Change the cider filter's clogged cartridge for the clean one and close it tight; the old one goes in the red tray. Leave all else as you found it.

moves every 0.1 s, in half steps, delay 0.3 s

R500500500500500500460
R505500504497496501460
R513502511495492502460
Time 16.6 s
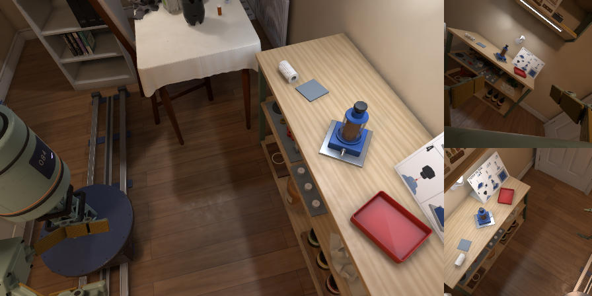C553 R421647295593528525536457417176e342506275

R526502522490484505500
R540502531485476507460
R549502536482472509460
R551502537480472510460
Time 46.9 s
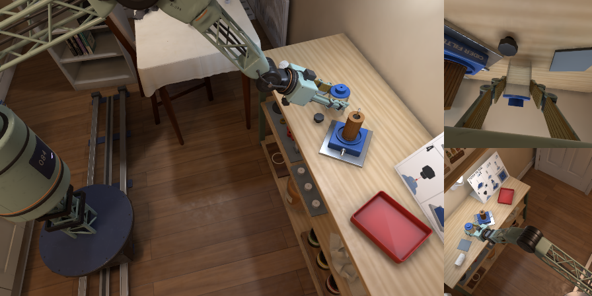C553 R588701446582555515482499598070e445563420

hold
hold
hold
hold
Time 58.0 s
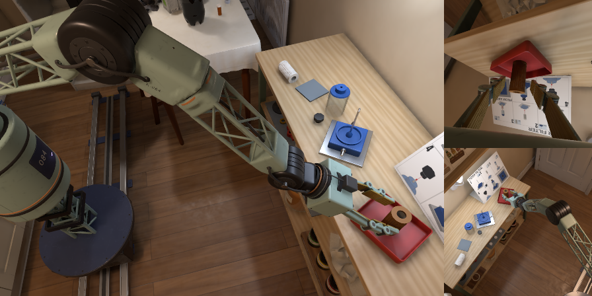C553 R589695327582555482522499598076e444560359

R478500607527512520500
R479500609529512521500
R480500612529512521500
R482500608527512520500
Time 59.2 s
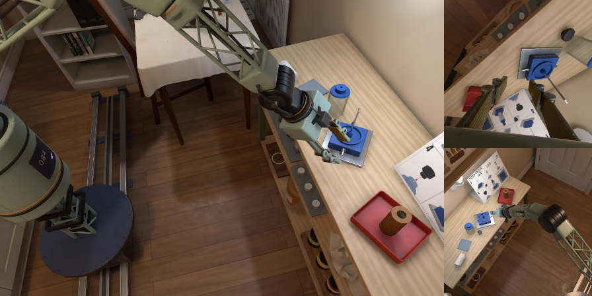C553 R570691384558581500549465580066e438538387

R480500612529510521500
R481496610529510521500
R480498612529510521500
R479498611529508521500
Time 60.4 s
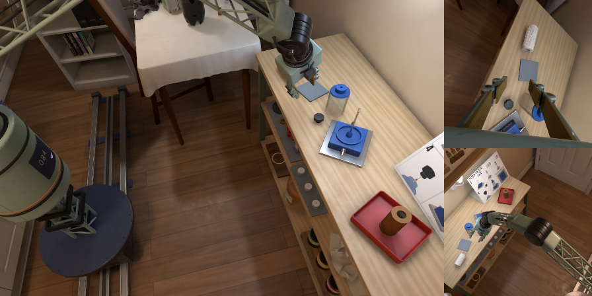C553 R556689456523589539583462540066e441546411

R485500588526502517500
R487500563519500513500
R493500538514500509500
R499500516
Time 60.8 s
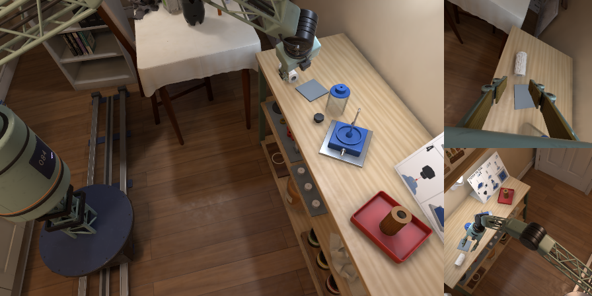C553 R552689478510584553591470529066e444556417

R501500504
hold
hold
R504508506503496499500
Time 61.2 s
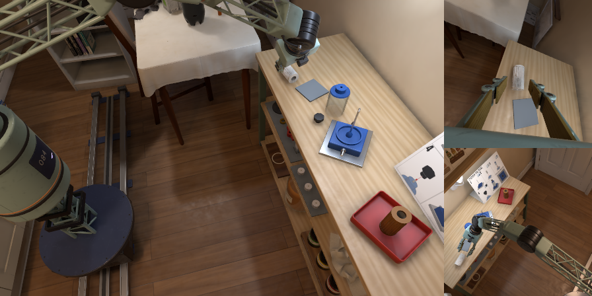C553 R550689488505580560593475527066e445562419

R506520513503492499500
R509540524502492501500
R510554533502492501500
R510558533
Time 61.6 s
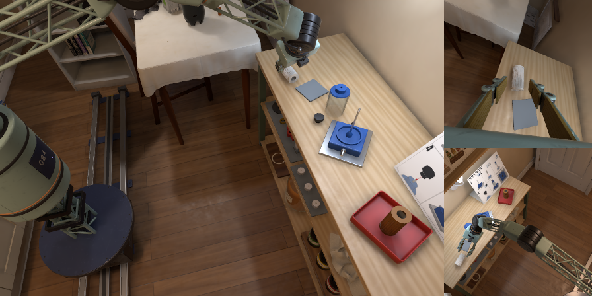C553 R550689488504579561593474527066e446564419

R507556530
R504542525
R504534520
R504524514
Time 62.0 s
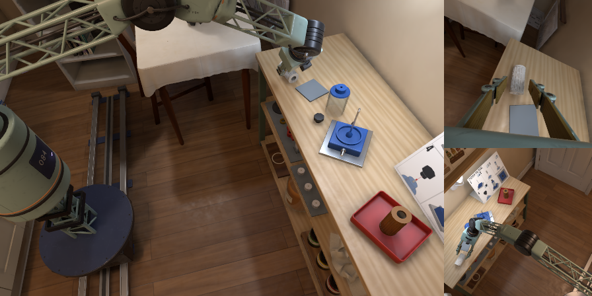C553 R552701495499579561591475533066e449583423

R503520510501500498500
R502510505
hold
R500500500
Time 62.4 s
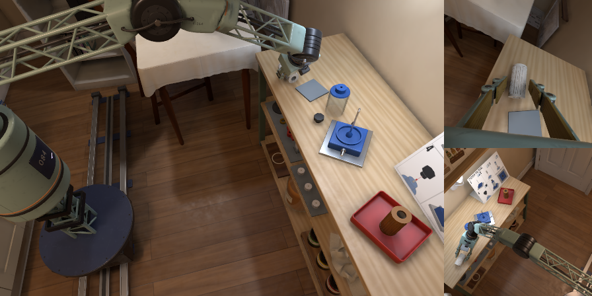C553 R552708499500579562591475533066e449589425

R500502500501500498460
R500502500500500500460
R500500500500500500460
R500500500
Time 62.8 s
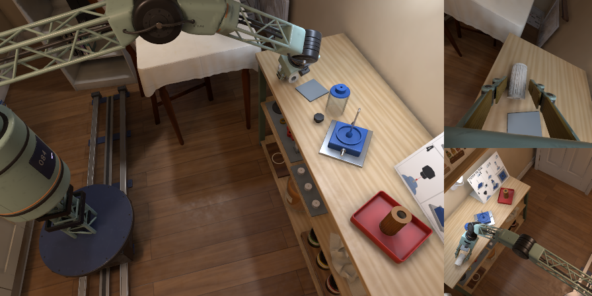C553 R553709499500579562591474533066e449589425

R500498500500500500460
R500500500500502500490
R500500500500500500490
R500500500500500500490
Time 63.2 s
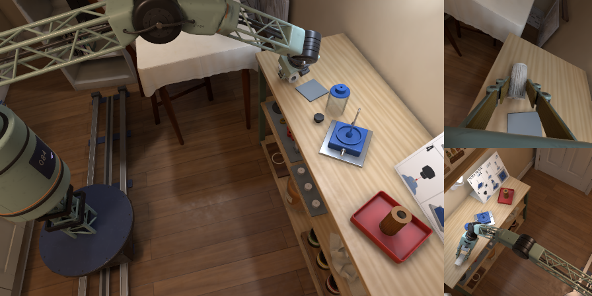C553 R553709499500579562591474533049e449589425

hold
hold
hold
hold
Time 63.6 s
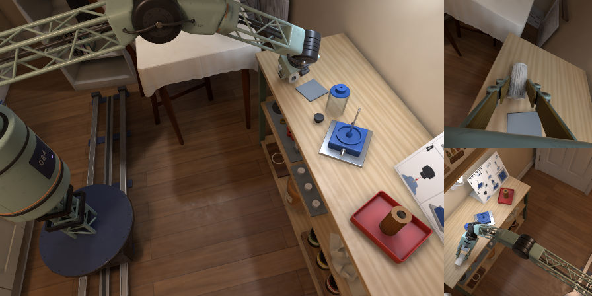C553 R553709499501579562591474533049e449589425

R500486500
R501470498
R502448488496498494500
R506434477491496489500
R512428460485494482500
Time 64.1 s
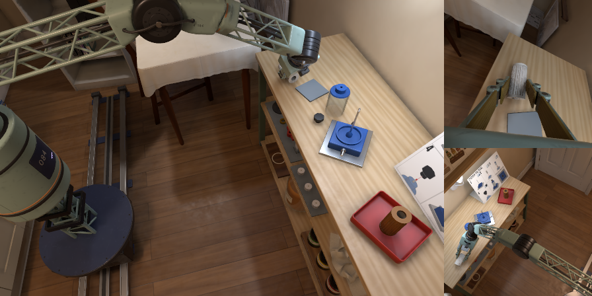C553 R553708499501578562591473532049e449588425

R518434449478490478500
R519438445475488474500
R519440445474490472500
R519440445476490473500
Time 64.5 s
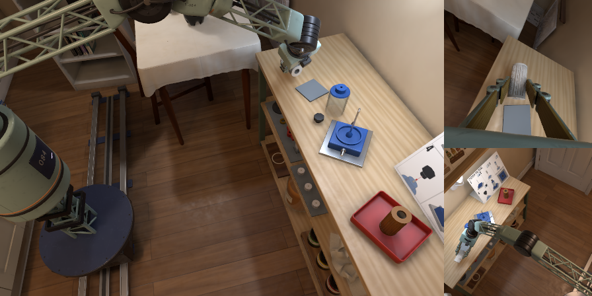C553 R554695494507581559587467535049e447571424

R517440445476488473500
R519442445473486474500
R518440447473486474500
R520442448475488474500
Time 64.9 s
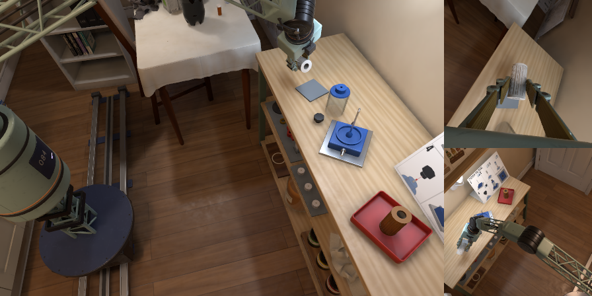C553 R559682482520586547576456548049e441551422

R518444447476488473500
R519446445476486473500
R520450443475486474500
R521456440474486476500
